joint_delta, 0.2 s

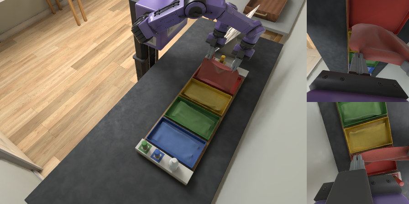R joints 131 -15 28 70 -4 -89 163, 544 -53 1055, -2 -34 -94, -100 7 -1, 2. L joints 67 23 116 114 42 114 133, 389 -42 1056, -2 -34 -94, 100 -7 0, 2. Torso joints 810. Base. Camera 600 -894 1800, -33 45 -83, 82 57 -3

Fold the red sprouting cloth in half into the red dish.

R493497496501495511498498 L489503494501493490501498 B500500500
